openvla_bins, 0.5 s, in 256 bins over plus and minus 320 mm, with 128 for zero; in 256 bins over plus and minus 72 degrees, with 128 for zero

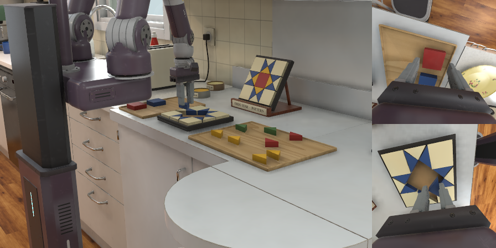R -1 -82 1832, 5 97 25, -83 18 -53, 27. L -199 -114 2050, 4 96 27, -60 -19 77, 70. Base. Camera 499, -4 -96 -27

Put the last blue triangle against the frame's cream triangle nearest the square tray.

124 129 144 128 128 128 66 128 128 128 128 128 128 190 128 128 128
